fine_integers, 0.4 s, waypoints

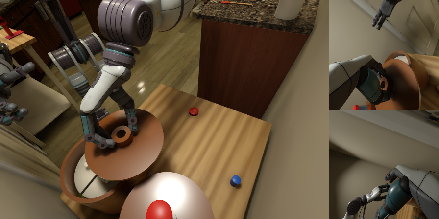R 411 -247 373, 56 80 21, 83 -54 -15, 119, tips 21 -14 152, 30 130 154, 6 130 155. L 650 -128 279, 40 -8 -91, 20 98 1, 40, tips 22 -27 153, 34 -86 155, 9 -88 154. Base. Camera 916 -162 628, -52 36 -77, 67 74 -11
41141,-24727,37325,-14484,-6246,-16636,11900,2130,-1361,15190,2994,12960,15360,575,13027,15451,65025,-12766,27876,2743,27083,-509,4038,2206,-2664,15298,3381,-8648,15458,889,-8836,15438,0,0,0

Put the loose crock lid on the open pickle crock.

41081,-24726,37341,-14484,-6257,-16635,11900,2124,-1353,15192,2996,12954,15362,572,13022,15453,61988,-20948,28412,3017,27027,-549,2534,2376,-5596,14486,3172,-7050,15053,800,-7242,14928,-9,-2,1
